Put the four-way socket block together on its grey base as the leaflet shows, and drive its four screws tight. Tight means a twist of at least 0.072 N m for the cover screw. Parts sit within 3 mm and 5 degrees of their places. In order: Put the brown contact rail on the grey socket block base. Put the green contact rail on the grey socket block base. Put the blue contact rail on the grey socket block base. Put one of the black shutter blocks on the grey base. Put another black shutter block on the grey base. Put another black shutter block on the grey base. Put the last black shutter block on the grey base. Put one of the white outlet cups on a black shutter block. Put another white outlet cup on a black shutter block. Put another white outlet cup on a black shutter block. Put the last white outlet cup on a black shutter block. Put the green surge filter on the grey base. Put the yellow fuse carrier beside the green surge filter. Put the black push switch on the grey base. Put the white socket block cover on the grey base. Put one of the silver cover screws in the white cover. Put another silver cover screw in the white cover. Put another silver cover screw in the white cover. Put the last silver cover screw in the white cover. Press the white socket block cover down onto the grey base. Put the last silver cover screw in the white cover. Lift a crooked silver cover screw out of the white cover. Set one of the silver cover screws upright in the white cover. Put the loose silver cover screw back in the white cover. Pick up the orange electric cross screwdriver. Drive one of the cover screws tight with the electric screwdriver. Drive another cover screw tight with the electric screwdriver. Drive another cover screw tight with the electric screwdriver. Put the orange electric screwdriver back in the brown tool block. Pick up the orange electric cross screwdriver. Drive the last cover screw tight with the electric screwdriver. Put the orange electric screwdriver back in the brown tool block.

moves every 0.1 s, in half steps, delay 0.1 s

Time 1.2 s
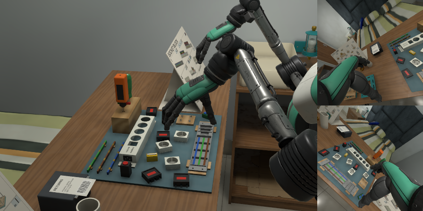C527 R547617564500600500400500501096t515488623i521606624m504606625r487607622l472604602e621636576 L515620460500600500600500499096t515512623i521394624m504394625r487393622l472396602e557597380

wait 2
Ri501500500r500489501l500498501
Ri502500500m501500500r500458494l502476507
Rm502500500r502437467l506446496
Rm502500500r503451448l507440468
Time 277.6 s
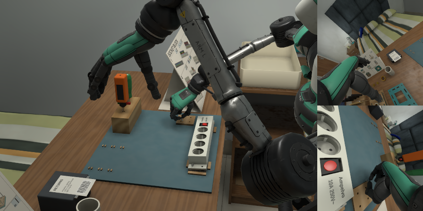C527 R516685582491594532409506459000t517535606i519554608m507543571r490540563l479539557e616603595 L480580420500600500598500478096t515512623i521394624m504394625r487393622l472396602e542590367

R501496504516528507500
R501498504515528506500
R499498506515528506500
R499498506515530506500e479506497
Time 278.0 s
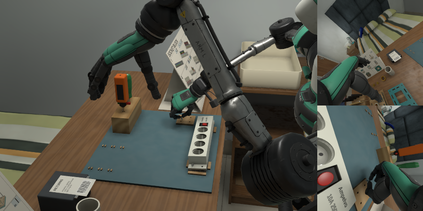C527 R517685583494590543403505477000t517535606i519554608m507543571r490540563l479539557e616604595 L480580420500600500598500479096t515512623i521394624m504394625r487393622l472396602e542590367

R501496504517530504500
R501496504515528503500
R501498504515528503500
R499498506517528502500
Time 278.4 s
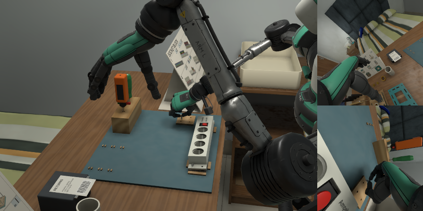C527 R517684585502585552400503498000t517535606i519554608m507543571r490540563l479539557e611606594 L480580420500600500598500478096t515512623i521394624m504394625r487393622l472396602e542589367

R501500504517530499500
R499500506517530499500
R498498504517528499500
R499498506516528497500
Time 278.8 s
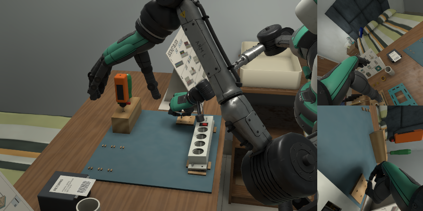C527 R518684586513579560402502518000t517535606i519554608m507543571r490540563l479539557e604610592 L480580421500600500598500479096t515512623i521394624m504394625r487393622l472396602e542589367

R499498506516528497500
R499500506515528496500
R499500506515528496500
R499500506516530494500
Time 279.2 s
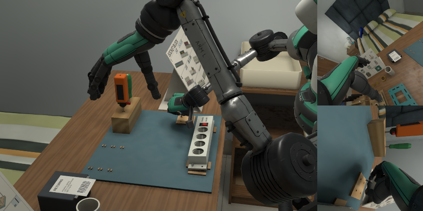C527 R518683588527572564407502537000t517535606i519554608m507543571r490540563l479539557e596613588 L480580420500600500598500479096t515512623i521394624m504394625r487393622l472396602e542589367

R498500507516530494500e451512473
R498502507515528493500
R498500507514528491500
R499502506512526493500
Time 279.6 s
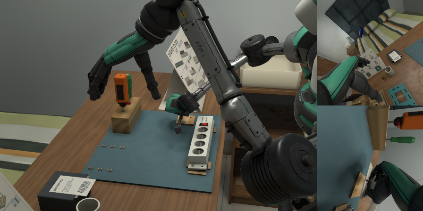C527 R519683589543563564417501555000t517535606i519554608m507543571r490540563l479539557e587616583 L480580420500600500598500479096t515512623i521394624m504394625r487393622l472396602e542590367

R499504506511522494500
R500516503507514496500
R498526501
R500522500
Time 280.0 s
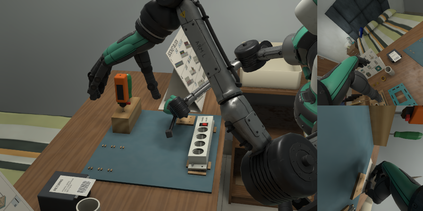C527 R519685590554558561425500566000t517535606i519554608m507543571r490540563l479539557e581619578 L480580420500600500598500479096t515512623i521394624m504394625r487393622l472396602e542590367

hold
hold
hold
R502502499
R500506497
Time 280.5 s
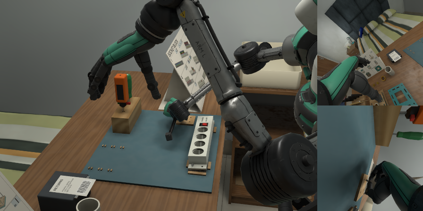C527 R519687590554558561425500566000t517535606i519554607m507543571r490540563l479539557e580621577 L480580420500600500598500479096t515512623i521394624m504394625r487393622l472396602e542590367

R500508497
R500508500
hold
hold
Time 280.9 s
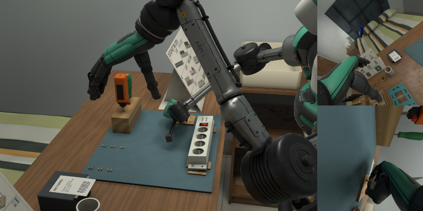C527 R519689590554558561425500566000t517535606i519554608m507543571r490540563l479539557e580622576 L480580420500600500598500479096t515512623i521394624m504394625r487393622l472396602e542590367

hold
R502502499
hold
R500502500
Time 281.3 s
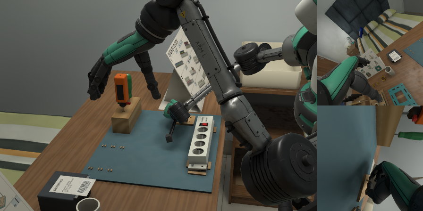C527 R519689590554558561425500566000t517535606i519554608m507543571r490540563l479539557e580622576 L480580420500600500598500479096t515512623i521394624m504394625r487393622l472396602e542590367

hold
hold
hold
hold
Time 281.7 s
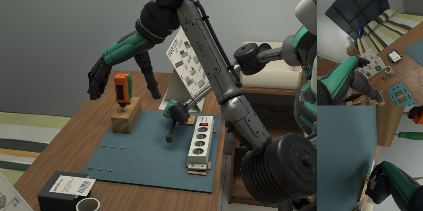C527 R519689590554558561425500566000t517535606i519554608m507543571r490540563l479539557e580622576 L480580420500600500598500479096t515512623i521394624m504394625r487393622l472396602e542590367

R500502500
R500504500
Rt500501500i500499500
Rt500499500i500501500
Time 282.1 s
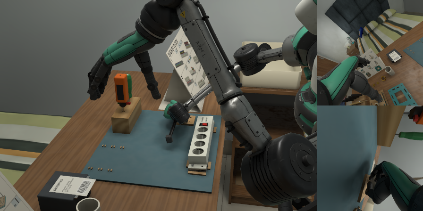C527 R519690590554558561425500566000t517535606i519554608m507543571r490540563l479539557e580622576 L480580420500600500598500479096t515512623i521394624m504394625r487393622l472396602e542590367

Rt500498500i500502500
R502500499t500497500i500503500
Rt500494501i499508500m500500502r500500502l500500501
Rt500497500l500500502
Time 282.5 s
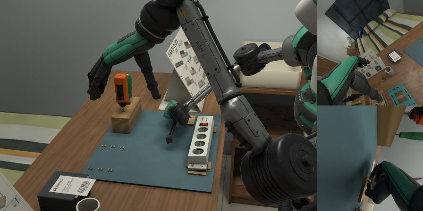C527 R519690590554558561425500566003t517532606i519557608m507543571r490540563l479539557e580622576 L480580420500600500598500479096t515512623i521394624m504394625r487393622l472396602e542590367

Rm500500502r500500502
Rm499500502
Rr500500501l500500501
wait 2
R500492500
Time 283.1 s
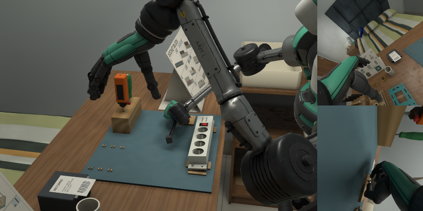C527 R519690589554558561425500566008t517530606i518563608m506543574r490540566l479539559e580622576 L480580420500600500598500479096t515512623i521394624m504394625r487393622l472396602e542590367

R500484500
R500478500
R500480500
hold
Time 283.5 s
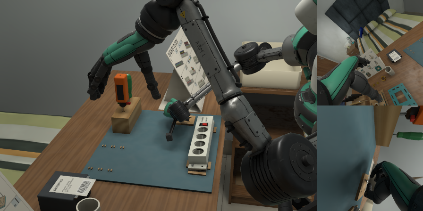C527 R519687589554558561425500566008t517530606i518563608m506543574r490540566l479539559e580621576 L480580420500600500598500479096t515512623i521394624m504394625r487393622l472396602e542590367

R500494500
hold
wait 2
R500484500t500494501i499506500
R500470497498498501500t499491500i498512500
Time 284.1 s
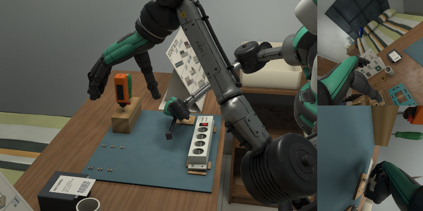C527 R519686589554558561425500566008t517530606i518563608m506543574r490540566l479539559e581621577 L480580420500600500598500479096t515512623i521394624m504394625r487393622l472396602e542590367

R507468484494494505500t498489502i498513500
R516476466486490509500t498491501
R524480444477484513500t499495500e535480530
R528478430473480517500e544478534
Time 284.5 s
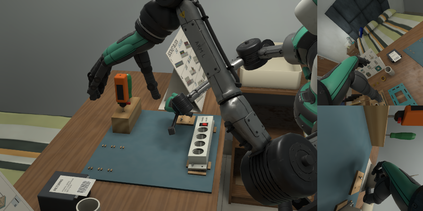C527 R520681586550562561422500563027t515518608i516577608m506543574r490540566l479539559e584618580 L480580420500600500598500479096t515512623i521394624m504394625r487393622l472396602e542590367

R533478421467476520500t501499500e549480535
R535478419463476518500t501500500e552484532
R536480418462476516500e551484528
R533480418463476515500e549482525
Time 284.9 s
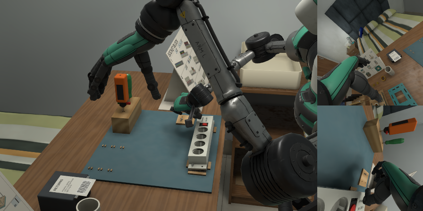C527 R525677571531580552413501550029t516516607i516578608m506543574r490540566l479539559e593614587 L480580420500600500598500479096t515512623i521394624m504394625r487393622l472396602e542590367

R533482418462476513500
R532482419461476512500
R530486426462478508500
R526492434467480507500
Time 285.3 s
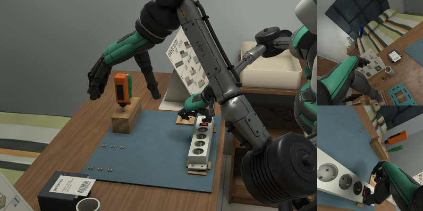C527 R531674553515593534406503534029t516516607i516578608m506543574r490540566l479539559e603611591 L480580420500600500598500478096t515512623i521394624m504394625r487393622l472396602e542590367

R517498452474486503500
R511504470483492501500
R506504485490496500500
hold
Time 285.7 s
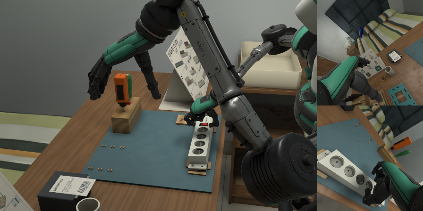C527 R534673542509598518403505523029t516516607i516578608m506543574r490540566l479539559e608609593 L480580420500600500598500479096t515512623i521394624m504394625r487393622l472396602e542590367

R500500500
hold
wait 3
Rt501498503i500503505m500500504
Rt502491512i502512514m499505522
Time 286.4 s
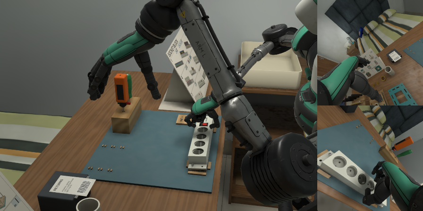C527 R534673541508598516403505522029t516516607i516578608m506543574r490540566l479539559e609609593 L480580420500600500598500479096t515512623i521394624m504394625r487393622l472396602e542590367

Rt501482516i503521516m499527543
Rt497476511i505521509m501552543
Rt499483504m501551525
Rt499490500i504504500m501535507
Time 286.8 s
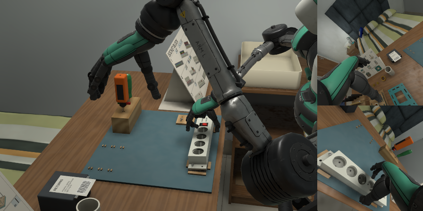C527 R534673542508598516403505522083t516494624i520603625m506581624r490540566l479539559e609609593 L480580420500600500598500479096t515512623i521394624m504394625r487393622l472396602e542590367

Rt499496499i503502500m501516500
hold
R500502500t499503501i501495501m500498499
R500510500t500509502i500490501m500491500
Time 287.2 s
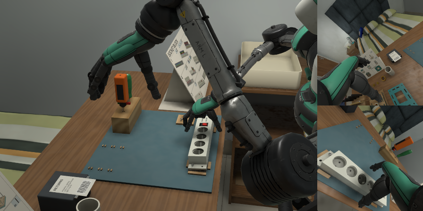C527 R534673541508598516403505522096t515488623i523605625m507605625r490540566l479539559e609609593 L480580420500600500598500479096t515512623i521394624m504394625r487393622l472396602e542590367

R500520500t500509501i500489500m500488500
R502526499m500495500
R502528499t500503500i501499499m500495500
R502530499t500504500i501500500
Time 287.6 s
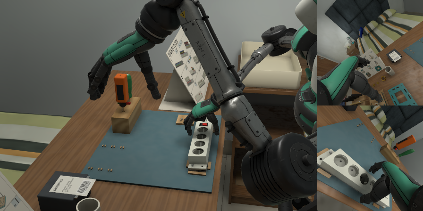C527 R534678541508598516403505522081t515498624i523592625m507595625r490540566l479539559e609611593 L480580420500600500598500479096t515512623i521394624m504394625r487393622l472396602e542590367

R500528500501500502500i500498500m500498500
R500528500t500510501i499494501m500496500r500500498l500500498
R500528500t500501500i500499500m500499500r499500500l500499500
R500528500i500502500l500500501
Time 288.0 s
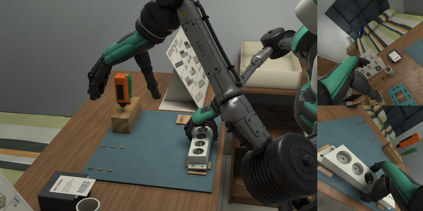C527 R534683541508598516403504522070t515505625i523589626m506590625r490540565l479539558e608613592 L480580420500600500598500479096t515512623i521394624m504394625r487393622l472396602e542590367

R500526500m500502500r500500501
R500516500
hold
hold
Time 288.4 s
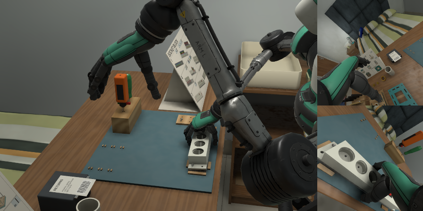C527 R534688541508598516403504522075t515502625i524592626m506592625r490540566l478539560e608615591 L480580420500600500598500479096t515512623i521394624m504394625r487393622l472396602e542590367

Rt500502500i500498500m500497500
Rt500504500i500496500m500495500
Rm500495500
Rt500504500i500496500m500495500
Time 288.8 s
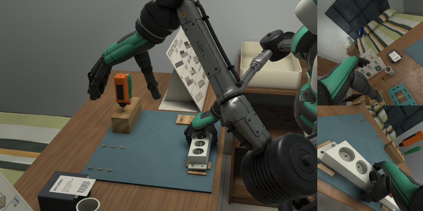C527 R534688541508598516403504522069t515504625i524589626m506588625r490540566l478539560e608615591 L480580420500600500598500479096t515512623i521394624m504394625r487393622l472396602e542590367

Rt500504500i500496500m500495500
Rt500504500i500496500m500495500
Rt500504500i500496500m500495500
Rt500504500i500496500m500501500
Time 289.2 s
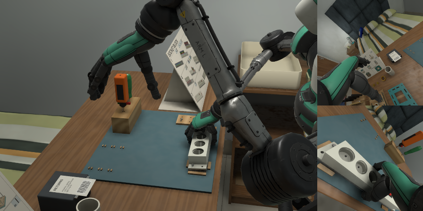C527 R534688541508598516403504522060t515509625i524584626m506584626r490540566l478539560e608615591 L480580420500600500598500479096t515512623i521394624m504394625r487393622l472396602e542590367

Rt500504500i500500499m500501500
Ri500498500m500497500
Rt501513499i500493500m500491499r500500498l501500498
Rt501522496i499487499m500487497r500500497
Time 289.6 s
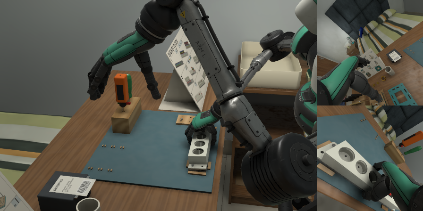C527 R534688541508598516403504522057t515511625i524584625m506583626r490540566l478539560e608615591 L480580420500600500598500479096t515512623i521394624m504394625r487393622l472396602e542590367

Rt501525496i499486499m499486497r500500497l501500497
Rt501526495i499485498m499485496r500500497
Rr500500497l501500497
Rt502526495m500485497r500500497
